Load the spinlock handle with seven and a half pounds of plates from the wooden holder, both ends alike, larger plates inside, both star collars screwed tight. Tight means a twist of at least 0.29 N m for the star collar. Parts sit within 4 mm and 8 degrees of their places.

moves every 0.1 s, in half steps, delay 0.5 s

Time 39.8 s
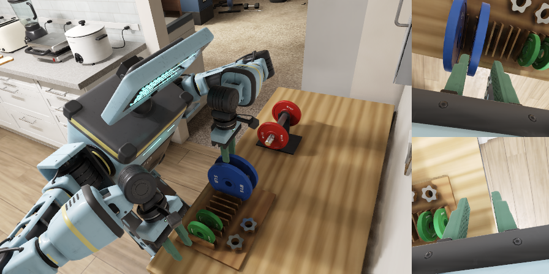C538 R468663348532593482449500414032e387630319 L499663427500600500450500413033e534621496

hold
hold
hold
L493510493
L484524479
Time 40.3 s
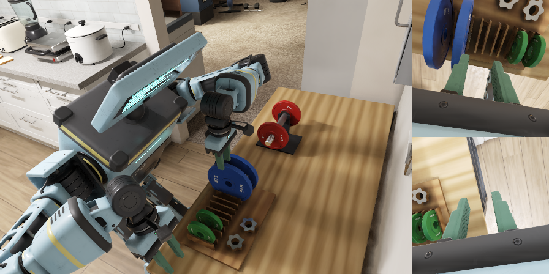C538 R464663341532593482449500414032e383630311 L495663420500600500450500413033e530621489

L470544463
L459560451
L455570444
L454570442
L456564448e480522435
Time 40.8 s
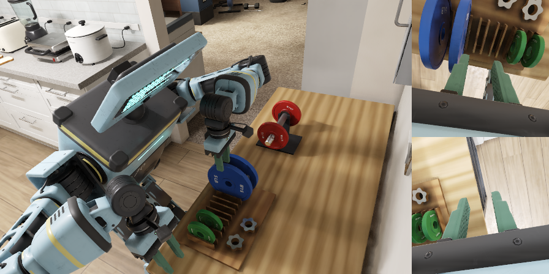C538 R464663341532593482449500414032e382630311 L494665419500600500450500413033e529622488

L464554457
L480538475
L492522491
L499510499
hold
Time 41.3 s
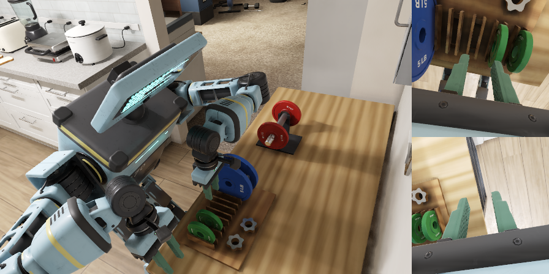C538 R464663341532593482449500414032e382630311 L482682405500600501450500413033e526629471

hold
hold
L497504497500502500500
L498512494
L498522494
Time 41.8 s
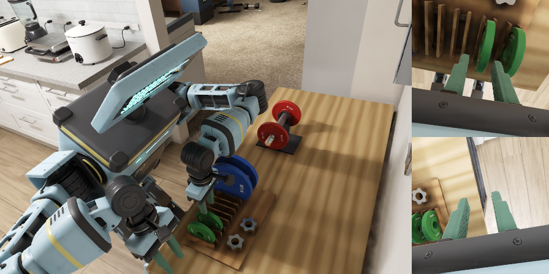C538 R464663341532593482449500414032e382630311 L479690400500600500450500413033e524633463

L496530496
L497536497
L499534499
L500526500
L500516500
L500508500
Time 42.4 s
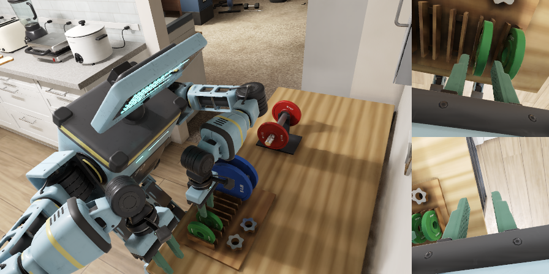C538 R464663341532593482449500414032e382630311 L478693399500600500450500414033e523634462

hold
hold
L500500500500500500468
hold
hold
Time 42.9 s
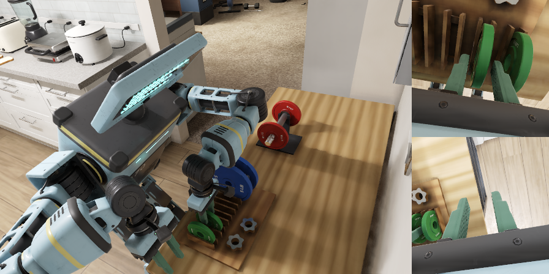C538 R464663341532593482449500414032e382630311 L478700399500600500450500414033e523639461

hold
L500498500
L500486500
L500472500
L500450500
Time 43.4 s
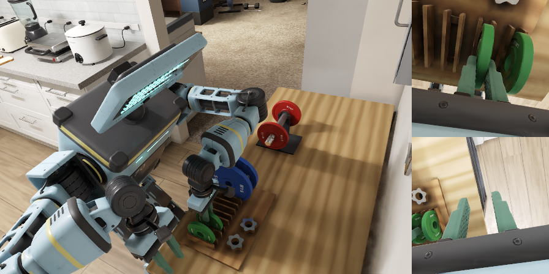C538 R464663341532593482449500414032e382630311 L478700399500600500450500414014e523639461

L500436500
L500444500
L500462500
L500480500
L500492500
hold
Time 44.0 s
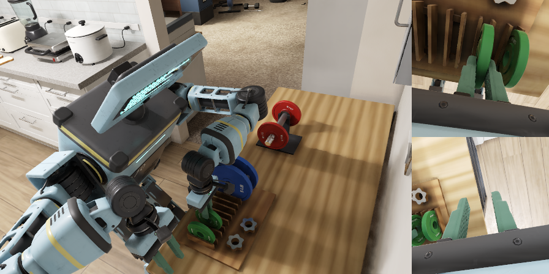C538 R464663341532593482449500414032e382630311 L478695399500600500450500414014e523636461

hold
R502506511503500503500 L508492503499500499500
R505514527504500507500 L521484511
R510524550505500512500 L540470524
R513534569509500516500 L553458533499500499500e518476553
R515542580512500519500 L559444539e519472563
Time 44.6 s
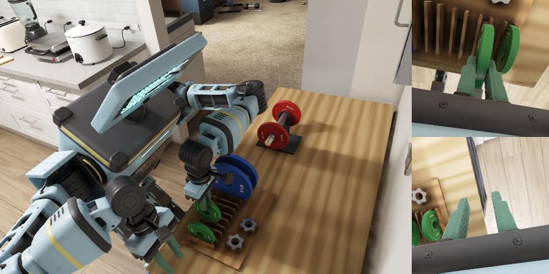C538 R464663341532593482449500414032e382630311 L478686399500600500450500414014e523632462

R515546583512500519500 L556432542e515472562
R515548586512500519500 L551426546e510468563
R516546587512500519500 L545426551e506468561
R517544589512500519500 L542428556e506474567
R516540587512500519500 L539430562500500500500e503476567
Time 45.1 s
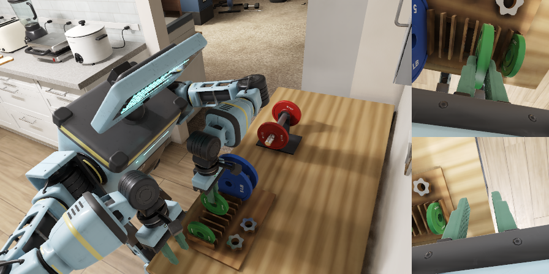C538 R466668351524596486449500414032e393629311 L486681403501600499450500414014e526629470

R513536574512500519500 L531440571e501480574
R509532556509500516500 L525452579e500488578
R502526530506500510500 L520472589501500501500e499502586
R499516511 L513488593e498512591
R500508503 L505506590e494518586
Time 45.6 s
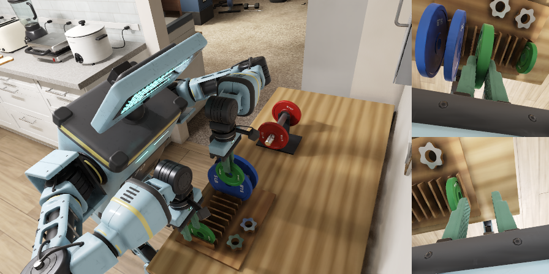C538 R470681375505600497449500414032e418629317 L500662417501600499450499414014e529621487

L501516579e490518579
L501516558503500500500
L501508537
L499502517
hold
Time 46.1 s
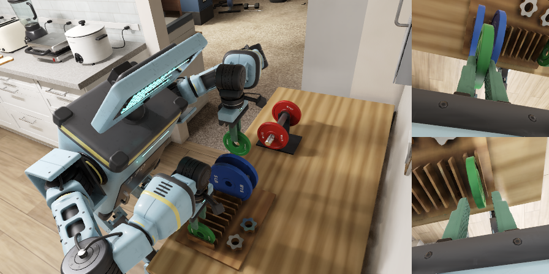C538 R473689388492600504449500414032e430633323 L507652440500600499449499414014e529620510

hold
hold
R501506501
R501514504
R501524504501498501500
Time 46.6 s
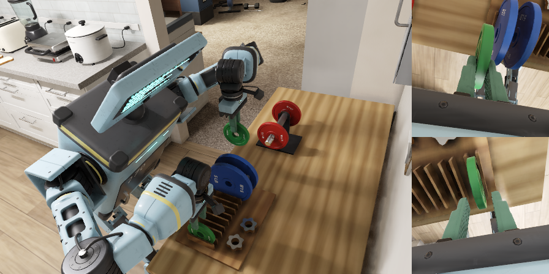C538 R473689388493600504449500414032e430633323 L507656454500600500449500414014e528624525

R501532504
R500534503
R497534503
R497526503e501504501
R496516501e500502500
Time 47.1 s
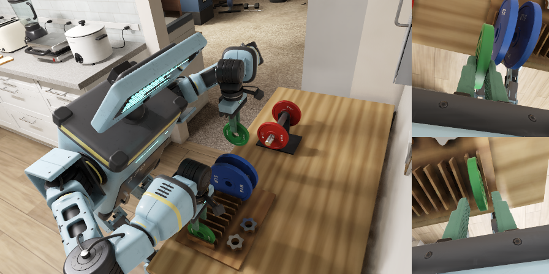C538 R473692388493600504449500414032e431634323 L507656454500600500449500414014e528624524

R500508500 L500498500
R500504500
hold
R499500501500500500468
hold
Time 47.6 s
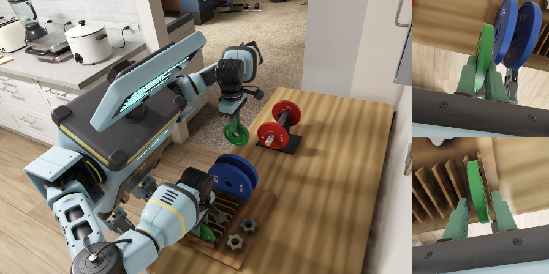C538 R473699389492600505450500414032e432638323 L507655454500600500449500414014e528624525

hold
hold
hold
hold
R499498499
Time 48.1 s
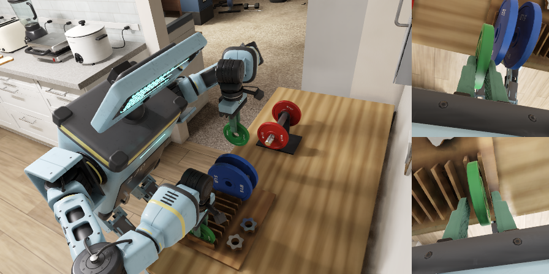C538 R473701389492600505450500414025e432639323 L507656454500600500449500414014e528624524

R499490499
R500478500
R501458501
R503438500
R507424496499500499500
R515420492499500496500e494454505
R535420485499500496500e501458510
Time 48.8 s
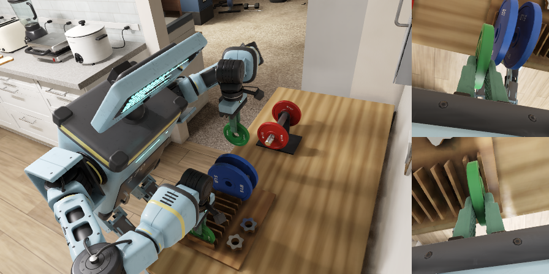C538 R472700389492600505450500414013e432639323 L507656454500600500449500414014e528624524

R555422475496500496500e508462515
R563422471496500496500e509464516
R561422472498500494500e509462519
R555426475496500493500
R549432477
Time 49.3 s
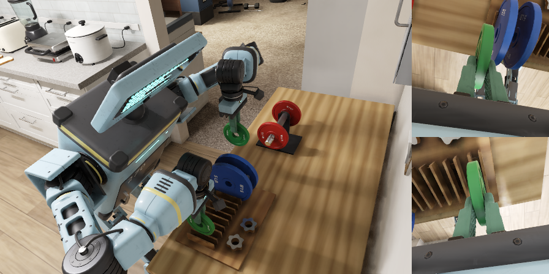C538 R474684388493600504450500414013e431630324 L507656454500600500449500414014e528624524

R538450482497500497500
R525468489497500497500
R512484495
R501492499
hold
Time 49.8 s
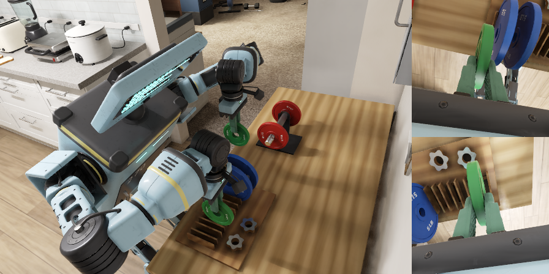C538 R490663381498600501450500414013e434620329 L507656454500600500449500414014e528624524

hold
hold
B500502500
B500505500
B500509500
B500513500
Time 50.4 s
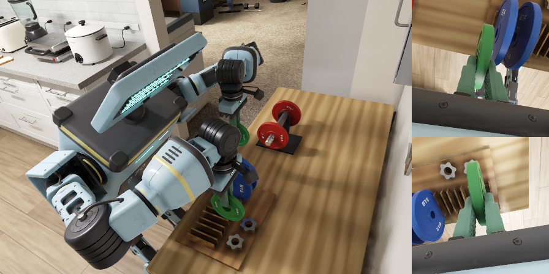C538 R496656378500600499450499414013e436617332 L507656454500600500449500414014e528624524

B500517500
B500521500
B500524499
B500526499
B500529500
B500531500
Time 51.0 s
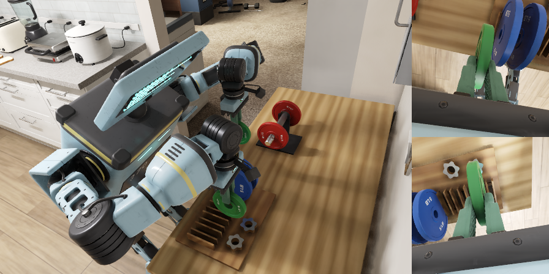C538 R498656381500600500450500414013e438617335 L509656457500600500449500414014e530624528

B500533499
B500535499
B500536500
B500537500
B500537499
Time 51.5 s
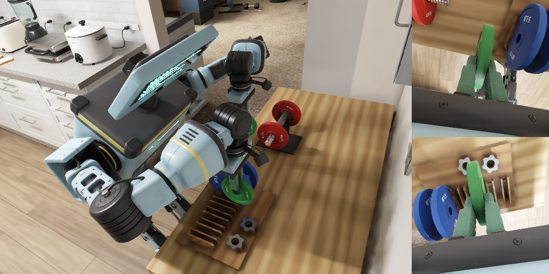C538 R505656393500600500450500414013e445617347 L516656468500600500449500414014e537624539

B500537499
B500537500
B501537500
B501536499
B500534499
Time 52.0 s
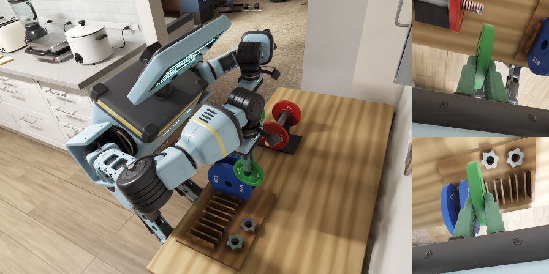C538 R515656409500600500449499414013e455617363 L526656485500600500449500414014e547624556

B500532500
B500529500
B500527499
B500524499
B500521500
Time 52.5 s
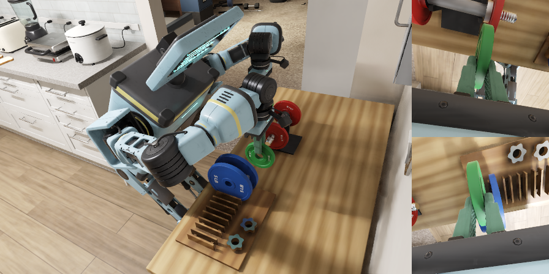C538 R525656427500600500449499414013e465617381 L537656502500600500449500414014e558624573

B500518500
B500514500
B500511500
B500507500
hold
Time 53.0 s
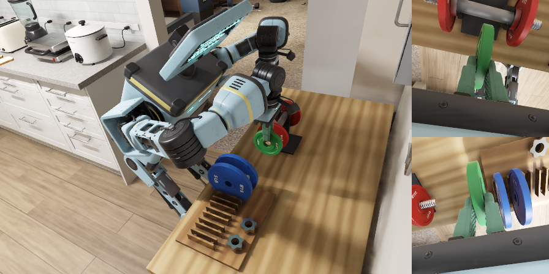C538 R533656440500600499449499414013e473617394 L545656516500600500449500414014e566624586

hold
hold
hold
hold
hold
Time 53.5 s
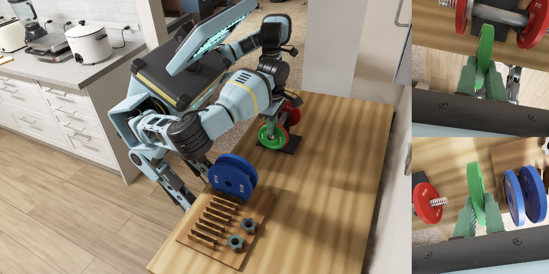C538 R537656447500600499449499414013e477617401 L549656522500600500449500414014e570624593

hold
R498508510 L495504510
R499522520 L493514525
R497540535 L492522548
R496556549 L496528568497500500500
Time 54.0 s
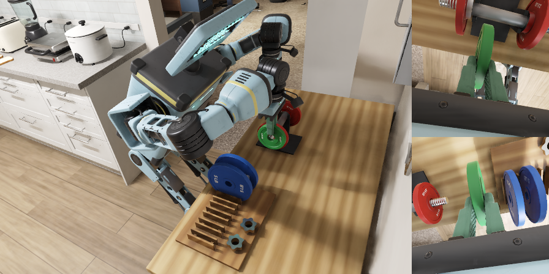C538 R537656446500600500449499414013e477617401 L549656522500600500449500414014e570624592

R495568558 L509534580
R495572561 L525538582499500501500
R496574562e531530520 L540542575
R497574559e531528523 L551544564
R496564552e527526521 L561550547
